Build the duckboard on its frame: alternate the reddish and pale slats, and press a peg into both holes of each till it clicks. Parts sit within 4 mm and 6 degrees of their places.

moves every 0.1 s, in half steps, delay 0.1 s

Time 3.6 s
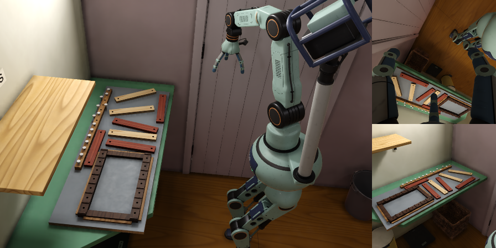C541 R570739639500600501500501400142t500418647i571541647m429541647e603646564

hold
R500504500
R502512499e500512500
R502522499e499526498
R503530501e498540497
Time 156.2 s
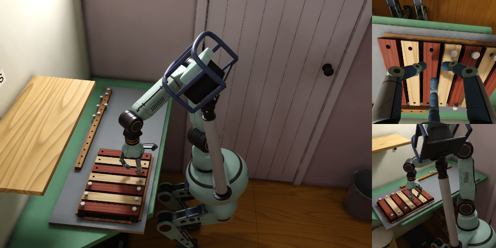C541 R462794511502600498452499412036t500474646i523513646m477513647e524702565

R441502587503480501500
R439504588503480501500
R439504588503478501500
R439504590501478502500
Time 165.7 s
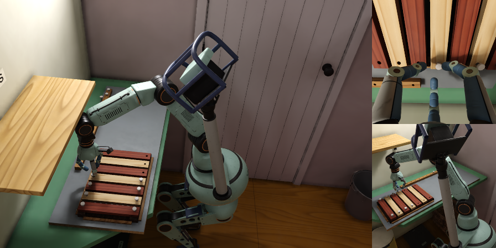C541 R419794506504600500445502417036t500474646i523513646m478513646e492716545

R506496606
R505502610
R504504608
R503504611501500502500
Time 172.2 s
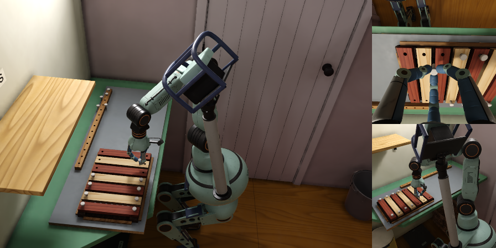C541 R470790515499600500445499417011t500486645i512507646m489506646e532701571

R513508477
R505506490
hold
hold
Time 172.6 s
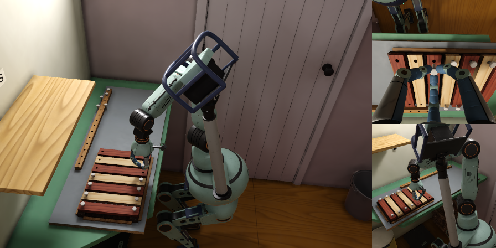C541 R473792510499600500445499417011t500486645i512507646m489506646e529701571

hold
R499510498501502496500
R499520498504502492500
R497522499
R500522500m516492491
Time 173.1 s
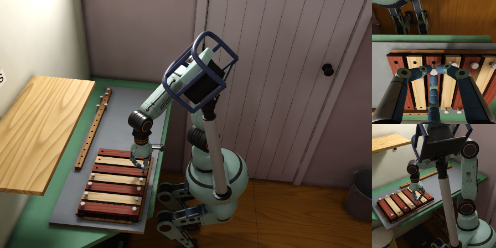C541 R473794510502600501444502417011t500486645i512507646m489506646e527701569

R501522502
R500520500
R499520498
R500520500
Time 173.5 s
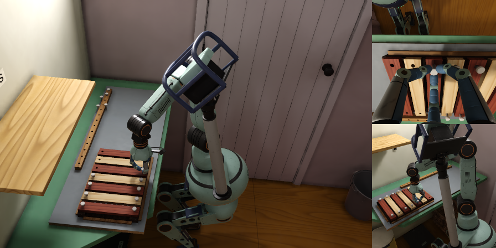C541 R472799510503600501444503417011t500486645i512507646m489507646e526701567

R500512500
R500506500
hold
hold
R500504500t500506497i492495496m508496496
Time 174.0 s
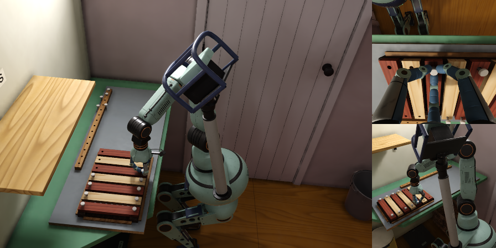C541 R472800510503600501444503417011t500486646i512507646m489507646e525701567

R500502500t500501500i499500500m501500500
R500498500t500498500i502501500m498501500
R500496500t500496500i503502500m497502500
R499486498t500489500i509505500m491505500
R499476503i509505500m490505500
R491472518m492504501
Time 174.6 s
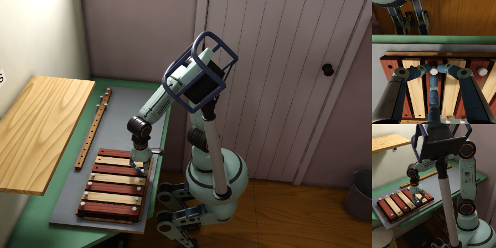C541 R472799510503600501444503417020t500481646i516509646m485509646e526701567

R479472537
R460482562t500499501
R448494583
R442500593
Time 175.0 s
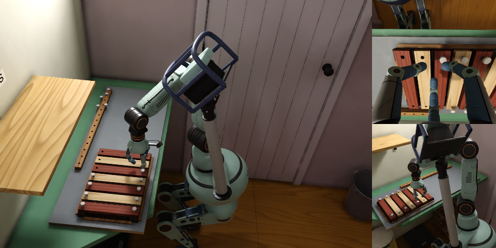C541 R467793518503600501444502417036t500474646i523513646m478513647e530701569

R441502596501500502500
R441502594
R441504594
R441504594
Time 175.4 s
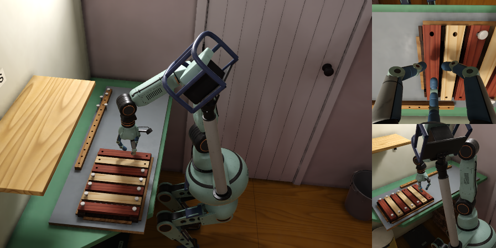C541 R453794541503600500444502417036t500474647i523513646m477513647e529701563

R439504596501500504500
R441504596
R443504595
R441504594
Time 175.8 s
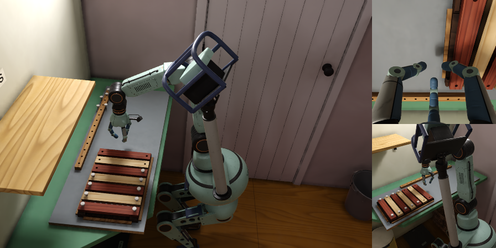C541 R442794559502600500444501417036t500474647i523513646m477513647e523702561

R441506594
R441506594
R441504596501500502500
R441504596
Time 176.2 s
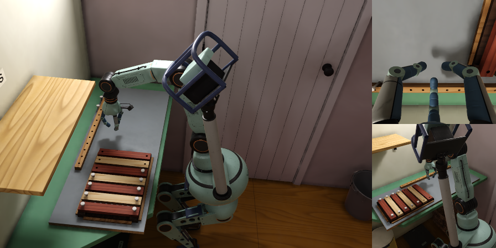C541 R429795580502600500444501417036t500474647i523513646m477513647e509705563

R442506593
R441506594503500503500
R441506594501500504500
R441504594
